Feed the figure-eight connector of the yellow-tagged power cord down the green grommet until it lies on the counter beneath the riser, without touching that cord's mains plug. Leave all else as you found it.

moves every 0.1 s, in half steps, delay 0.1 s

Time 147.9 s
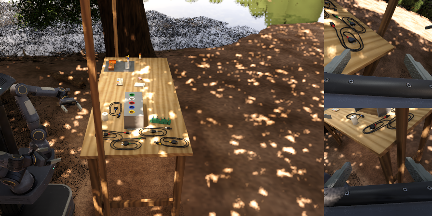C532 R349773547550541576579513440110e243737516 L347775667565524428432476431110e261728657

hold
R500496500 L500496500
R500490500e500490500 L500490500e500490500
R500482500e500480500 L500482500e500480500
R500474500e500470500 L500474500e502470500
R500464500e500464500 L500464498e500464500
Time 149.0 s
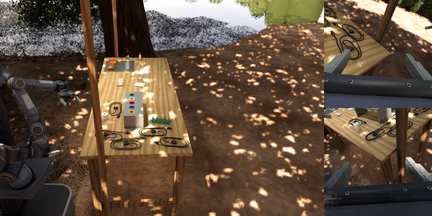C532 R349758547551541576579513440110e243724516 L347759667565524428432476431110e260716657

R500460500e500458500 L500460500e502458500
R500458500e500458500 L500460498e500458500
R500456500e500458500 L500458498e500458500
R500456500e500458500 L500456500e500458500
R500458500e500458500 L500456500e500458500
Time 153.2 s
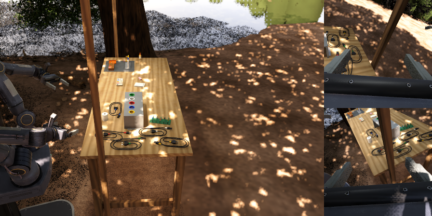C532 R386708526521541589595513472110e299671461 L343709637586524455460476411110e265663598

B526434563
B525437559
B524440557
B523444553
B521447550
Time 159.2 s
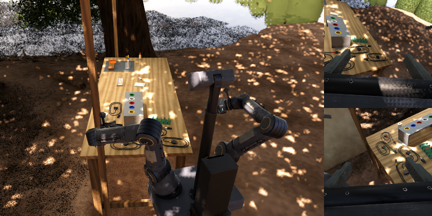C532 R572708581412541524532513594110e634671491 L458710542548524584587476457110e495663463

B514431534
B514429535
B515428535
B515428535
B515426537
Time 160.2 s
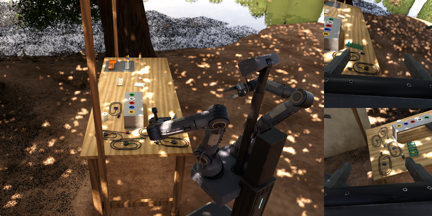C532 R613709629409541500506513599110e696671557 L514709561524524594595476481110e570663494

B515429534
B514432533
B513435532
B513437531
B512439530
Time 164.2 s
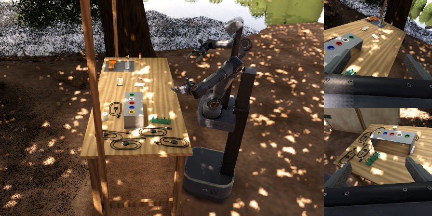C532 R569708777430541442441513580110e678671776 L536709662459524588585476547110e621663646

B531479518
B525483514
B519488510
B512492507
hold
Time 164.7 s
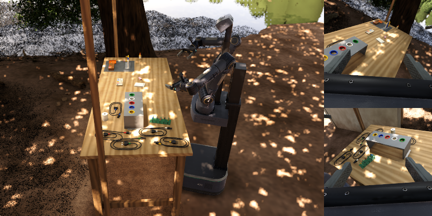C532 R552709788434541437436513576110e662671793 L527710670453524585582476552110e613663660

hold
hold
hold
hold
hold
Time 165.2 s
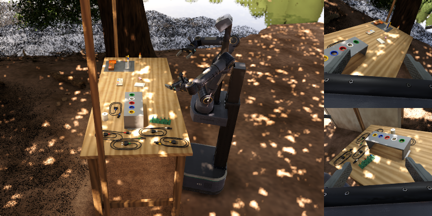C532 R552708788434541437436513576110e661672794 L527709670453524585582476552110e613663661

hold
L498510494498498500500
L495524486496496498491
L491544474492492496500
L484564463488488495482
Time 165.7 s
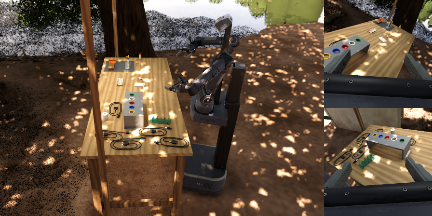C532 R552708788434541437436513576110e661671794 L526713668451526583581477554110e612663661

L480582453486486493500
L480590449484484491472
L480596445482484491500
L480596443482484491491
L478596443482482491500
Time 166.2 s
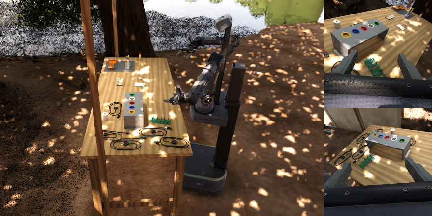C532 R552708788434541437436513576110e661672794 L521736655443541571571480568075e596662658

L478596443480482491491
L480592445482484493500
L482594443482482493491
L482594443482482491500
L482594443482482491490
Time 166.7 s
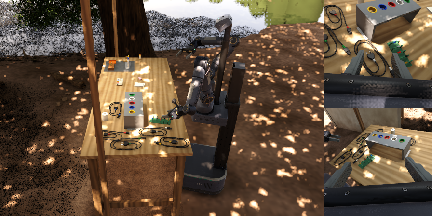C532 R551708788434541437436513576110e661672794 L515762639437556554558487581055e572666653

L480594443482482491500
L482590445482484493493
L484582449482484493500
L486570457486486493500
L491550470490490494500
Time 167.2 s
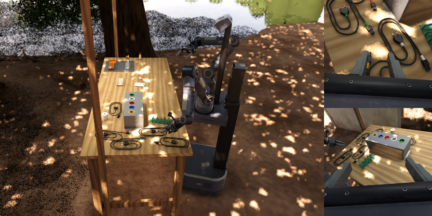C532 R551708788434541437436513576110e661672794 L510787624435568534544497590038e553679645

L495528480492494498500
L498510492496496500500
L500502498498498500497
L502500502500500500497
L502498502500500500497
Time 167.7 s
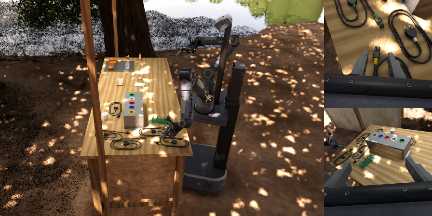C532 R551708788434541437436513576110e661671794 L509793621435571528541500591038e548683643

hold
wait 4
L500496502
hold
hold
hold
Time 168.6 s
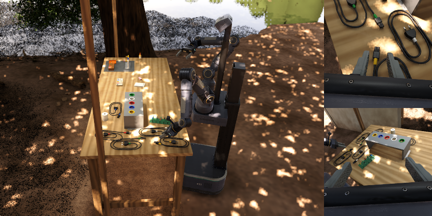C532 R551708788434541437436513576110e661671794 L509792621435571529540500591035e549683643

L498508502
L494520504500502500496
L488538505500504500500
L484550505500506500493
L482556505500506500500
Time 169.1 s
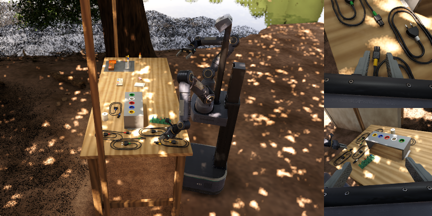C532 R551708788434541437436513576110e661671794 L507798621436571530542500591028e546687642

L486554505500504500500e463550488
L492540504
L496528502
L500516502
L502508500
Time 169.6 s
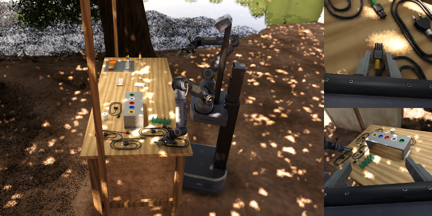C532 R551708788434541437436513576110e661672794 L504810622437571532545499589028e538698638

L502508500498502500472
hold
hold
hold
hold
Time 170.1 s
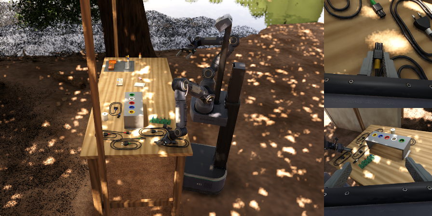C532 R552708788434541437436513576110e661671794 L504810622437570532546500589019e538699638

hold
L502494500500498498500
L502482500
L500458502
L498434506498500498500
L497418512498500494500
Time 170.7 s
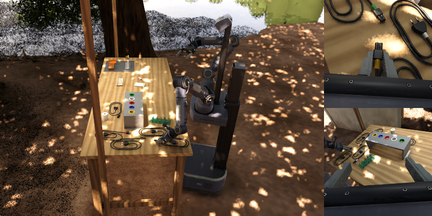C532 R551708788434541437436513576110e661672794 L504804622437571532545500590019e540695639

L493406518496500492500
L489400524496500492500
L489400528496500490500
L489398528495500488500
L489400528496500490500
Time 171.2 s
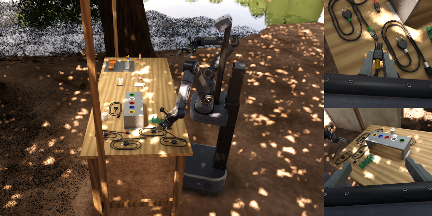C532 R551708788434541437436513576110e661672794 L501779628443577528544500590019e555673653

L489408526496500490500
L491422522496500492500
L493446516498500494500
L496466510
L498484504500502498500
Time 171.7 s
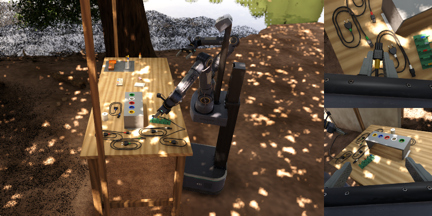C532 R552708788434541437436513576110e661672794 L499758634449582525544500590019e576663659

L500494502
hold
hold
hold
L500496506498502498500
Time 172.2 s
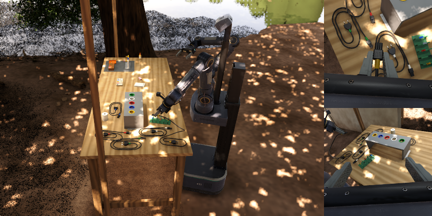C532 R551708788434541437436513576110e661672794 L499757634449582526545500589019e578663659

L497492514496506496500
L491484528494514494500
L488478539492520490500
L486474549489524488500
L484470557487528487500
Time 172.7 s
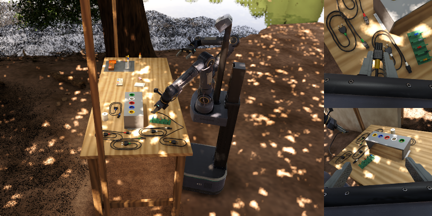C532 R551708788434541437436513576110e661672794 L496754641457587526555502583019e579662659

L484468559487530485500
L482468559487530485500e477498525
L482470559487530485500
L484470557487530487500
L484472555486530489500
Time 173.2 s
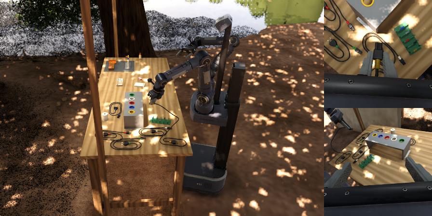C532 R551708788434541437436513576110e661672794 L491746656477594524576502565019e575662664

L482474557486530489500
L480480557484528491500
L480484555482528493500
L482486553482530493500
L480486553482530493500
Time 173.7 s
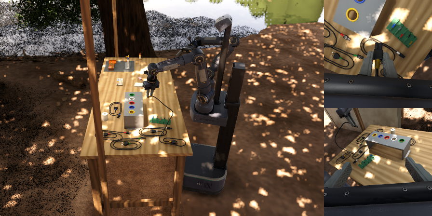C532 R551708788434541437436513576110e661672794 L486740671491599513591502541019e567662672

L480486553482530495500
L480486555482530495500
L480488553482530495500
L480490551482530497500
L478492553480530499500
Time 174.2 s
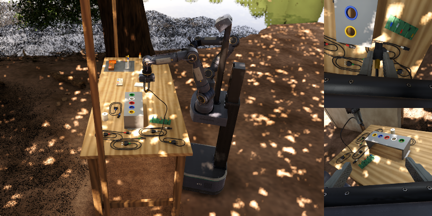C532 R551708788434541437436513576110e661672794 L480737686499600497599501513019e558665684

L478498551480528499500
L478506553482528501500
L476510553482530503500
L476512553480530505500
L476512551480530507500
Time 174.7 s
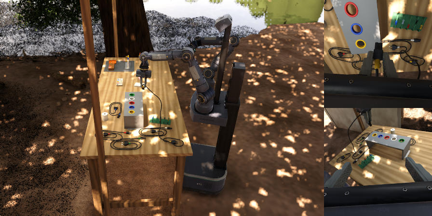C532 R551708788434541437436513576110e661672794 L473738700496598480599501485019e552669696

L474514553482530507500
L476512553482530505500
L476514551482530505500
L474516553480530507500
L474520553482528509500
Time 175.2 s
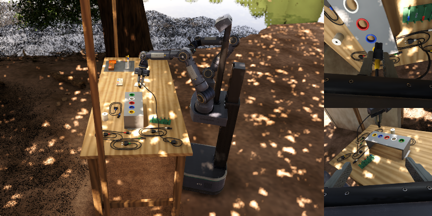C532 R551708788434541437436513576110e661672794 L466742715483593466591501458019e549674709

L472522557484530511500
L472526553487530513500
L474530553487530515500
L474532555487530515500
L472532557487530515500
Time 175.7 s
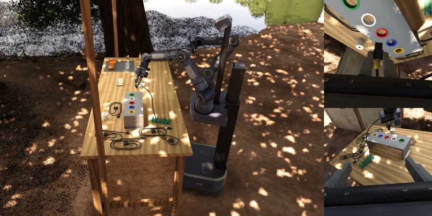C532 R551708788434541437436513576110e661672794 L458749730463584460576502435019e548680721

L470530557487530515500
L472532555487530515500
L476536549489526512500
L482544543490522510500
L487548529494516508500
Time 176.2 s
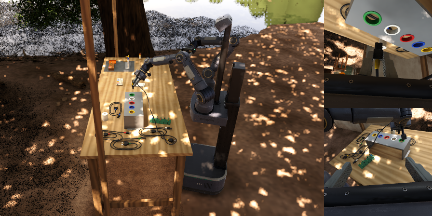C532 R551708788434541437436513576110e661672794 L450759745444574462556500417019e548688732

L493548514496510506500
L498538506
L500522500500502500500
L502510498
hold
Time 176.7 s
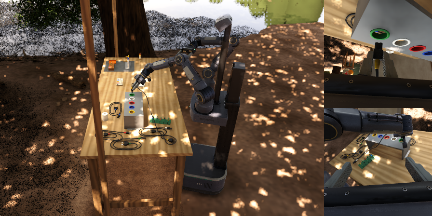C532 R551708788434541437436513576110e661672794 L448769748439571464550500414019e547694737

hold
hold
hold
L502498496
L502498494
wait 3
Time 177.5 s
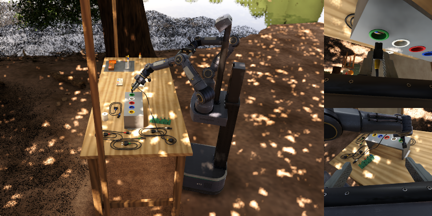C532 R551709788434541437436513576110e661672794 L448770748439571464550500414019e547694737

hold
L502506498
L502514498
L502524498
L502530498
L502532498
L500526498
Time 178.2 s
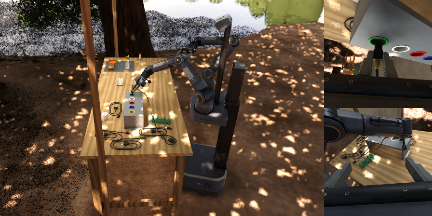C532 R551708788434541437436513576110e661672794 L448775748439571464550500414019e546696739

L502520498
L502512498500500500512
L502504498
hold
hold
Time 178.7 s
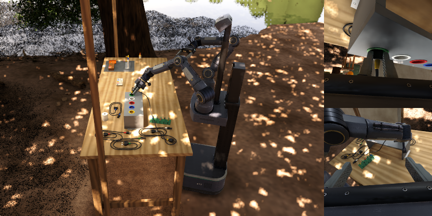C532 R551709788434541437436513576110e661672794 L448780748439571464550500414019e546699740

hold
hold
hold
hold
hold
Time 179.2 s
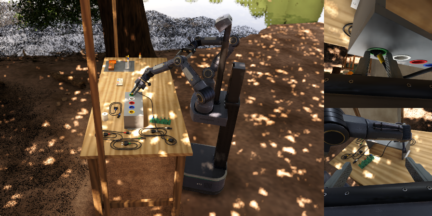C532 R551708788434541437436513576110e661672794 L448780748439571464550500414031e546699740

L508498502
L518498509500502502506
L529496521
L539496530500500500508
L540496540
